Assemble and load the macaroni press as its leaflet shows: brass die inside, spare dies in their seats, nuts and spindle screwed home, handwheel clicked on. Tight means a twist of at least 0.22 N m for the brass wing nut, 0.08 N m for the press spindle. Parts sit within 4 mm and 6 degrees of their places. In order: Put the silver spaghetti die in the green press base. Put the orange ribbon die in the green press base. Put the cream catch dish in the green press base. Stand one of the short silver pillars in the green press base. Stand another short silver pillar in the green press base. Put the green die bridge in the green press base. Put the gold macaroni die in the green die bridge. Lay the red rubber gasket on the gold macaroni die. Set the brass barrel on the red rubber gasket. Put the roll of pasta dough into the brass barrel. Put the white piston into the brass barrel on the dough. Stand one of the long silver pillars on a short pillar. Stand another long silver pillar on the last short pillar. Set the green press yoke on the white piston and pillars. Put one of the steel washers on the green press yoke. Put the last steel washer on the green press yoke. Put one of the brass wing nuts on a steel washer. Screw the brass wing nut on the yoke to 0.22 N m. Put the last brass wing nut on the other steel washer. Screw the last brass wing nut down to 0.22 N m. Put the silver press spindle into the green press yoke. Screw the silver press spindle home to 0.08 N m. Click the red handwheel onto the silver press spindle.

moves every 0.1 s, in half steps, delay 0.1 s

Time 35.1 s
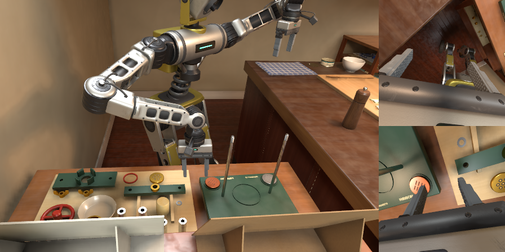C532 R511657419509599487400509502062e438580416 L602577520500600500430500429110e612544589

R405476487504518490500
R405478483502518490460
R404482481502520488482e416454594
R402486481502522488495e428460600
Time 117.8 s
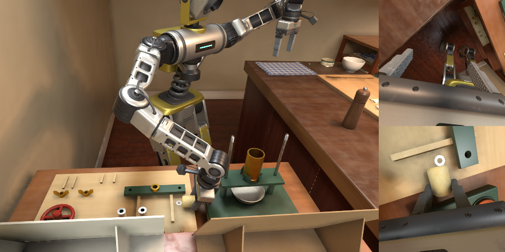C532 R511671400475595519496479598037e464585409 L602577521500600500430500428110e612544589

R500496502
R498480502
R494458497498502500500
R491442495493508493500
R489434492488514486500
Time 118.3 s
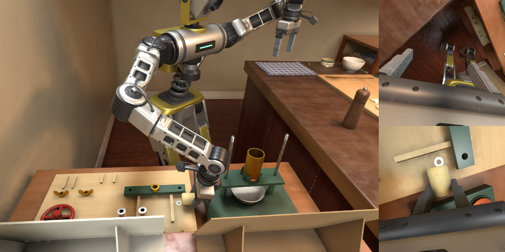C532 R511667400476595519497480598037e462583409 L602577520500600500430500428110e612544589

R491430491485518481500
R493430491481520479500
R497430491479522479500
R499428492479522477500
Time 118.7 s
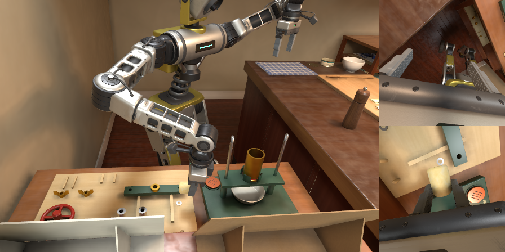C532 R509652398491599509507492599037e447577411 L602577520500600500430500428110e612544589

R503420492481520477500
R507412497481520479500
R514402500481522479500
R520396501481522479500
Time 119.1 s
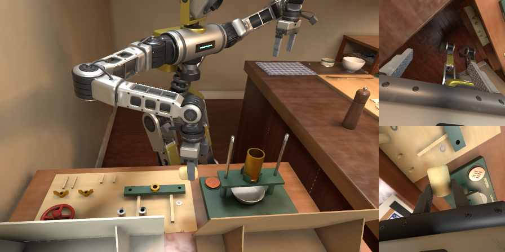C532 R509634397508599494523504597037e435572417 L602577520500600500430500428110e612544589

R524396504479522479500
R529400507479522477500
R537408508481520477500
R547418509481520479500e524480488
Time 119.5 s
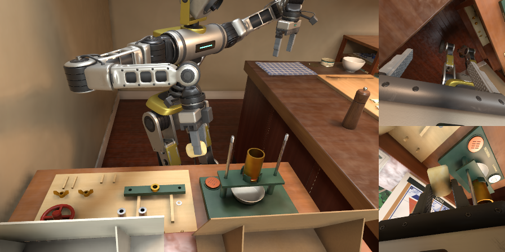C532 R514611398523594475541514590037e431569419 L602577521500600500430500428110e612544589

R551436510479520479500
R551452510479520479500
R555464513481522477500
R561470512479522477500
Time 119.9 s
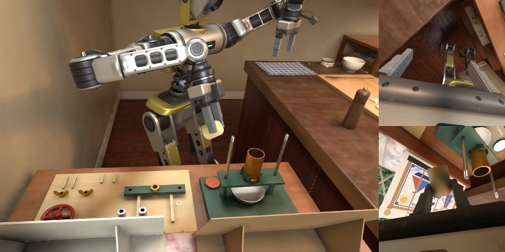C532 R525597400532584457557519580037e437566415 L602577521500600500430500428110e612544589

R567478514479522477500
R569484515479522477500
R569488515479522477500
R566494516479522477500e595490486
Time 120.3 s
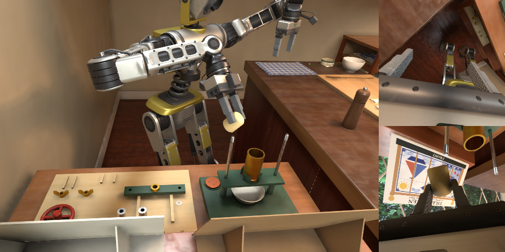C532 R539591403537570439573519566037e452563410 L602577521500600500430500428110e612544589

R559504513479522477500
R549514512479522477500
R539530510479522479500e583508503
R529542509479522479500e578498508
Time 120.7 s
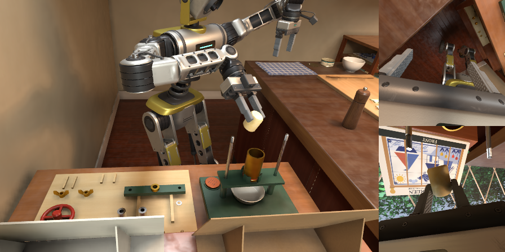C532 R552592406536552423586514550037e472564408 L602577521500600500430500428110e612544589

R519554505477522476500e575502512
R514560504479520477500e574510516
R507558505483518479500e568514517
R505550505486514484500e560516519
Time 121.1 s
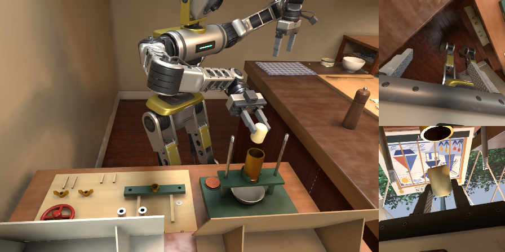C532 R557603407530533410594505533037e489565410 L602577521500600500430500429110e612544589

R504536503491508491500e538512514
R500524500e517504507
R498512500e508496503
Re502496500
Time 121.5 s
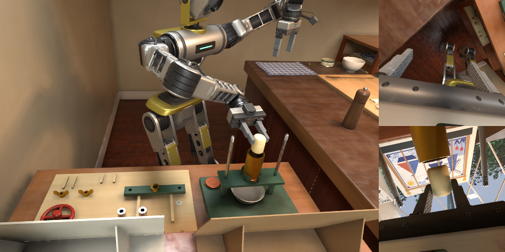C532 R558612407526524406596500527037e498567413 L602577520500600500430500429110e612544589

hold
hold
R500504500
R500510498498498500500e506496503
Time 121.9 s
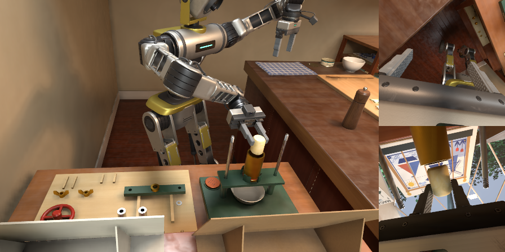C532 R558612408526524407596500527037e498567413 L602577521500600500430500428110e612544589

R502514498e511492506
R502514500e513492506
R500516500e511500506
R500520500e510500504
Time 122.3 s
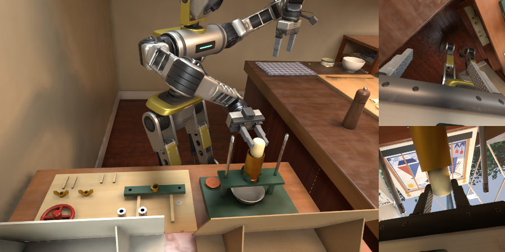C532 R558615407527524407596500528037e500566414 L602577521500600500430500429110e612544589

R500522500e513500506
R500520500e513500506
R500514502e508502503
Re502500500
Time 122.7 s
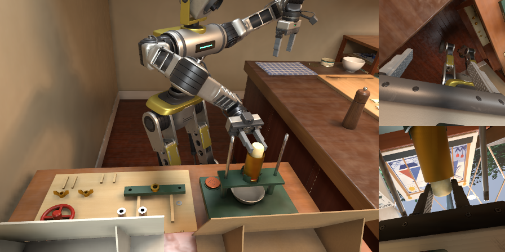C532 R558620407527523407596500528037e503566415 L602577521500600500430500429110e612544589

R498500500
hold
hold
R500500500
R500500500500500500514
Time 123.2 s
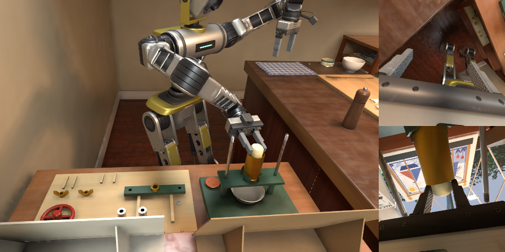C532 R558620407527524407596500528037e503566415 L602577520500600500430500428110e612544589

hold
hold
hold
hold
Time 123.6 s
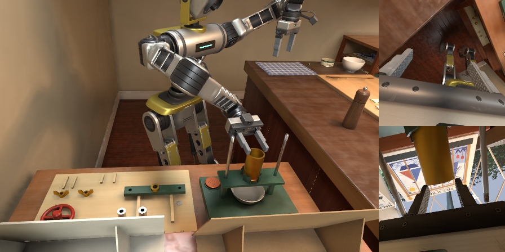C532 R558620407527524407596500528051e503566415 L602577521500600500430500428110e612544589

hold
R500480500e500474502
R500458500e497448504
R498446500507494507500e478436501
R494442497514488514500
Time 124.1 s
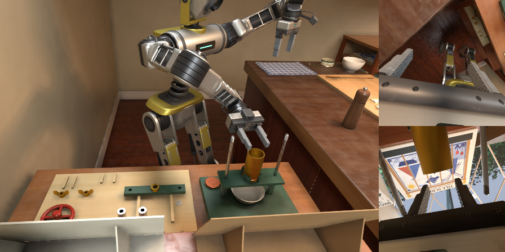C532 R558614407527524407596501528051e503561416 L602577521500600500430500429110e612544589

R489444494517484519500
R487450494521480523500
R481458493521480523500e409464488
R473464492521480521500
